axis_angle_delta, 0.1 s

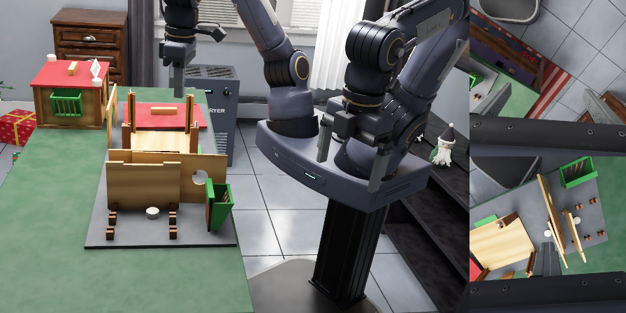R 506 -91 287, 0 1 -100, 72 69 1, 0. L 419 343 273, 0 0 -100, 0 100 0, 110. Base. Camera 1052 793 660, -57 -69 -45, -80 60 8

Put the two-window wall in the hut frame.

right position: -0.1 0.2 -0.6; rotation: 0.38 -0.37 0.85 1.0
left position: 0.0 0.0 0.0
base: 0.0 0.0 0.0
